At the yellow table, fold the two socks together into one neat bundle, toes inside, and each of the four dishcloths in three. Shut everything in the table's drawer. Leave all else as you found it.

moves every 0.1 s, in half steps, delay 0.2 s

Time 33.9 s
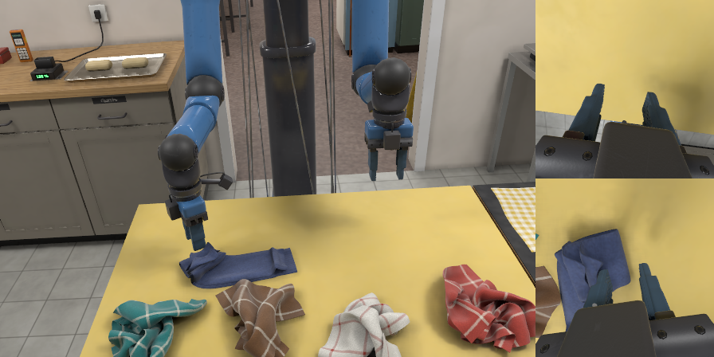C533 R443674457500600499454501589043e448618535 L554652475500600491400500502050e558625553

R476498546
R488500524
hold
R500500500
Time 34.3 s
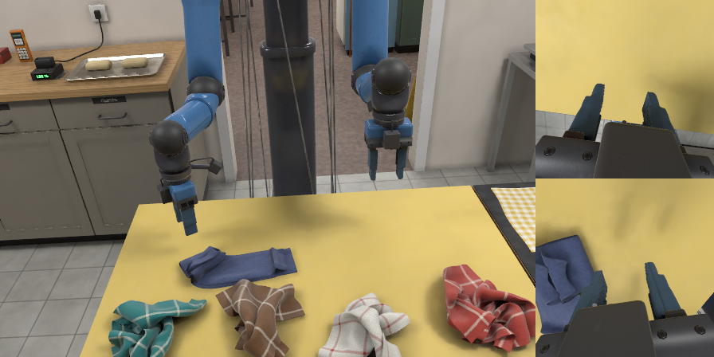C533 R437673469500600499454501589050e447623547 L554652475500600491400500502050e558625553

hold
R502500498500500500497
R508502484496500496500
R514504468490498494492
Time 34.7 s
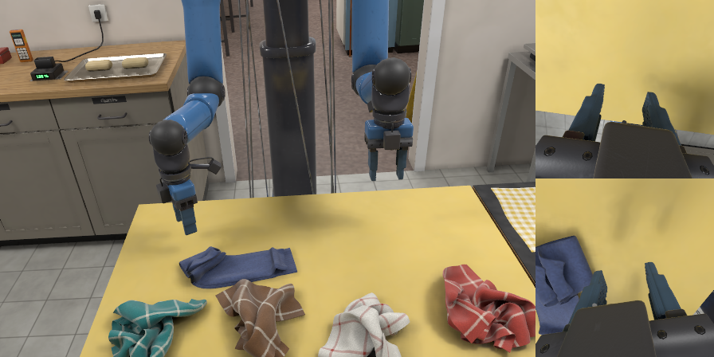C533 R437673469500600500454500589050e447623548 L554652475500600491400500502050e558625553

R518510456486496492500
R522514448484494490495
R520514452484496492500
R514514464488496494500
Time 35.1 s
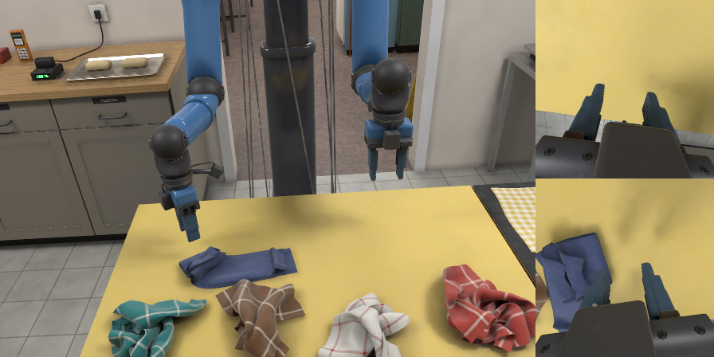C533 R440675461505600492452510587037e447622546 L554652475500600491400500502050e558625553

R510514478
R506516490
R504520496
R502520496
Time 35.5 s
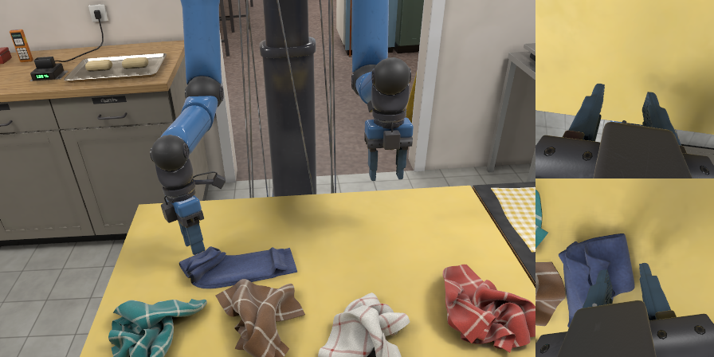C533 R443678454509598485451517585037e447621542 L554652475500600491400500502050e558625553

R502522496
R502522498
R500516500
R500512500
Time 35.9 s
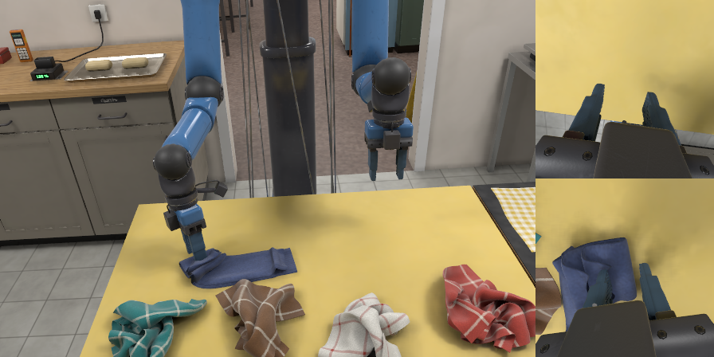C533 R444684453509598485451517585037e447621541 L554652475500600491400500502050e558625553

hold
hold
hold
R500504500500500500500
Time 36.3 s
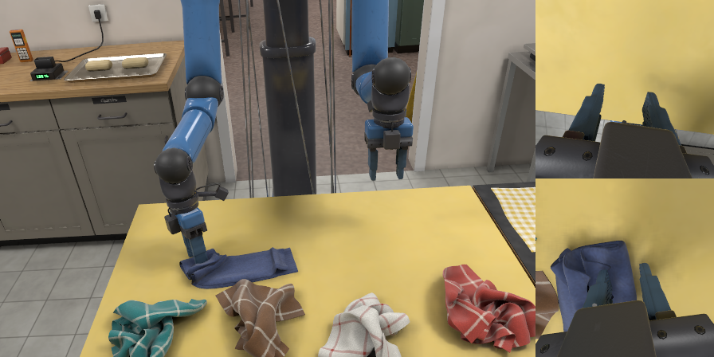C533 R444685453509598485451518585037e447621541 L554652475500600491400500502050e558625553

hold
R500502502
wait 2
R502502498500500500494
R504502494500500500488
R504502494
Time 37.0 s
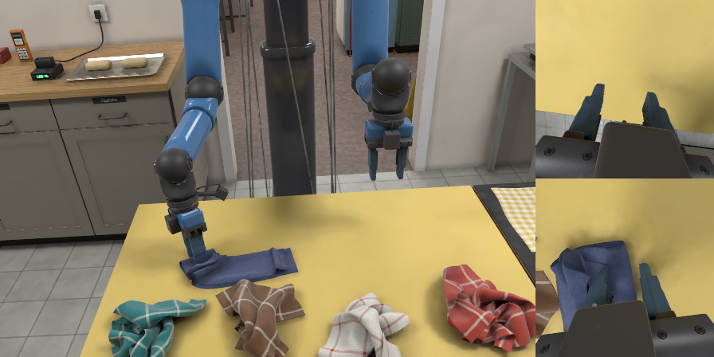C533 R444685453509598484451518585037e447621541 L554652475500600491400500502050e558625553

R504502494502500500493
R504502494502500500492
R502504496502500500490
R502504498500500502495
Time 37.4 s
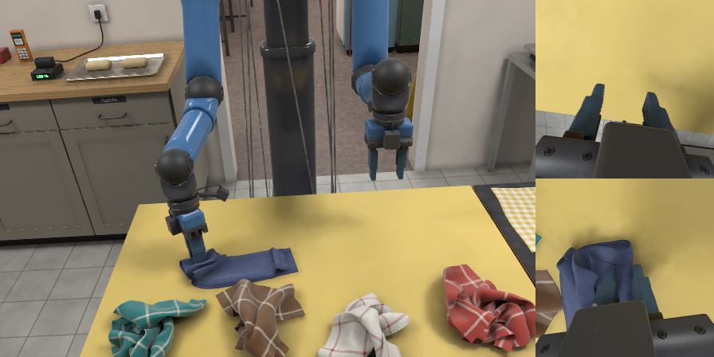C533 R445685451510598484451518585018e447620539 L554652475500600491400500502050e558625553

R502504498500500502503
hold
hold
R500504500502500500497
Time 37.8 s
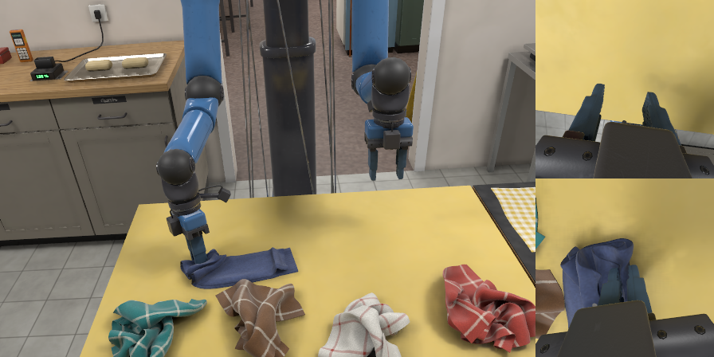C533 R445685450509598484451518585011e447620539 L554652475500600491400500502050e558625553

hold
hold
hold
R500504502500500500497
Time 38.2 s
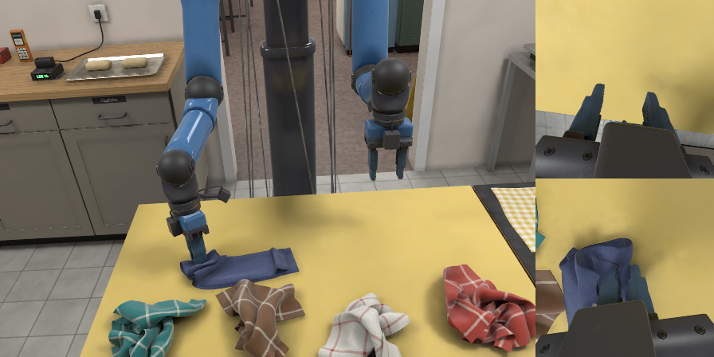C533 R445685450509598485451518585008e447620539 L554652475500600491400500502050e558625553

hold
hold
hold
hold
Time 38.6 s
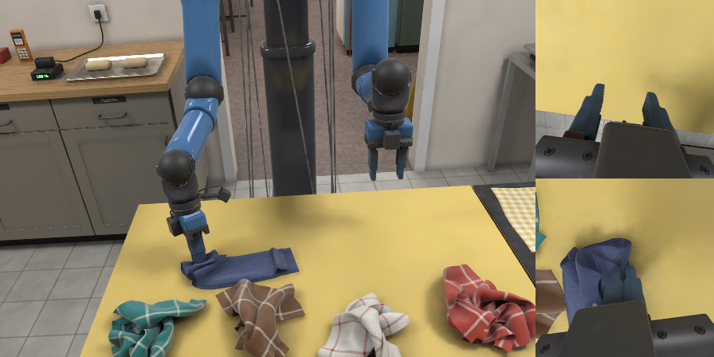C533 R445685450509598484451518585005e447620539 L554652475500600491400500502050e558625553

R500504502502500500490
hold
hold
hold
hold
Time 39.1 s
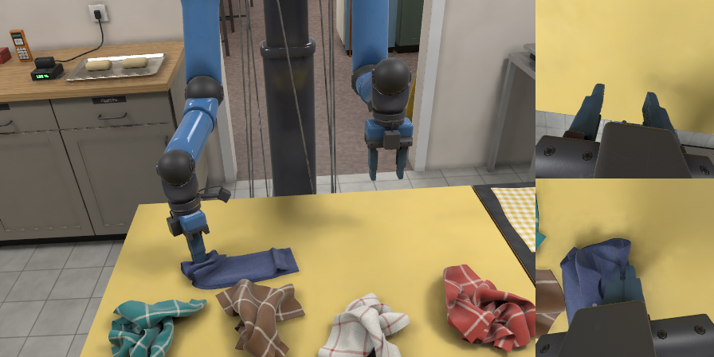C533 R445685450509598485451518585005e447620539 L554652475500600491400500502050e558625553

hold
R494498506500498500500
R488490512500494500500
R482482516500490500500
R478478522502490500500
R476478524502492500500
R476484524500492500500
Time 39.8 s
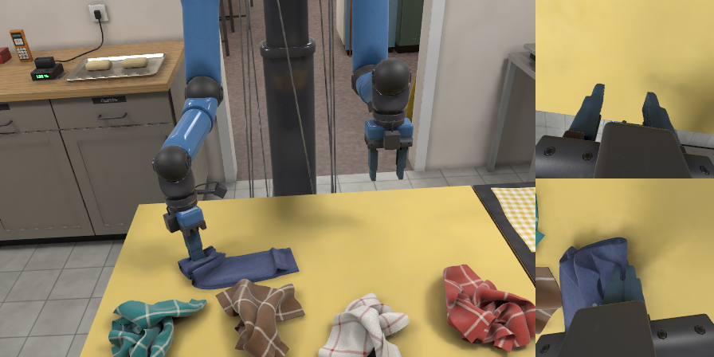C533 R443683452510598485447518583004e447621541 L554652475500600491400500502050e558625553

R476490526498494498500
R474492528498494498500
R474496530498496498500
R474496530498498498500
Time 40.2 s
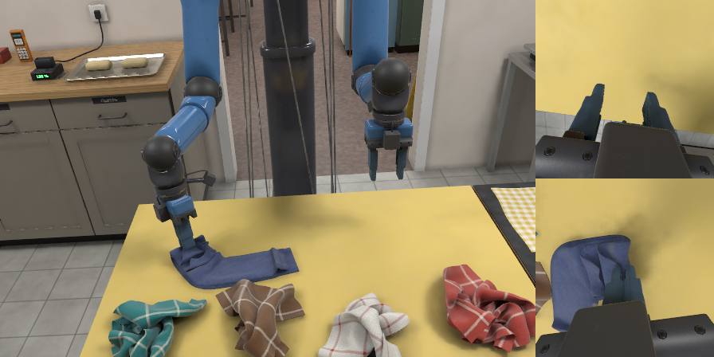C533 R437679459511598485442519579004e445623547 L554652475500600491400500502050e558625553

R476498532498498498500
R478498532
R480504532
R480508532500502500500
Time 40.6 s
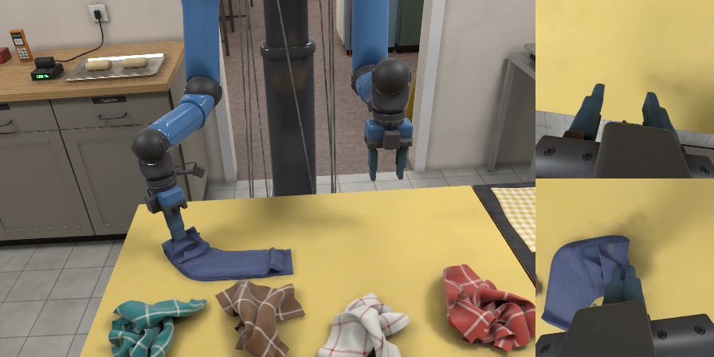C533 R431678466513598483441521578004e445624553 L554652475500600491400500502050e558625553

R482512532500504500500
R484514532500506502500
R490512526500506502500
R494510518500504500500
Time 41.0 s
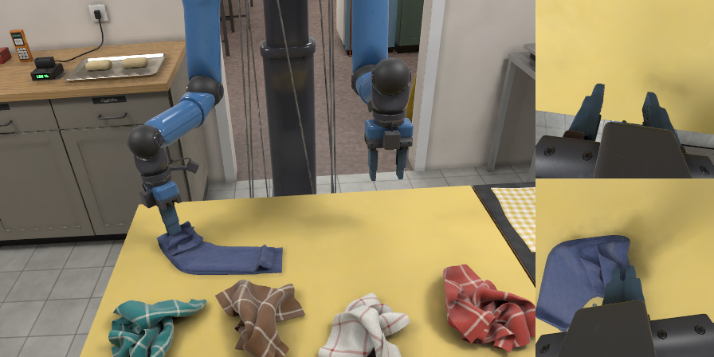C533 R428680472513598483442521579004e445625558 L554652475500600491400500502050e558625553

R496504510
hold
R500500500
hold
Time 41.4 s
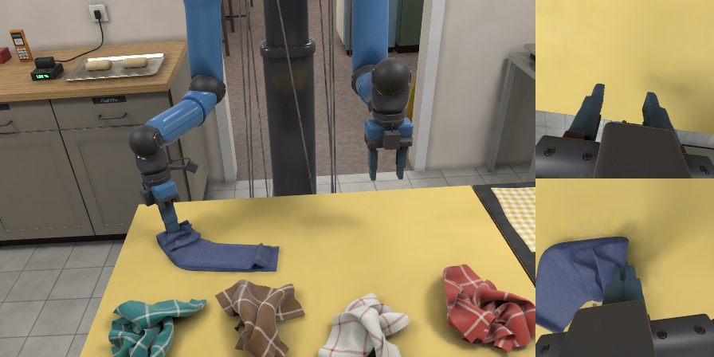C533 R426682476512598483444521580004e446626562 L554652475500600491400500502050e558625553

R500498500
R502490498494498502500
R506480496490494506500
R512472496486492510500
R514466492484490512500
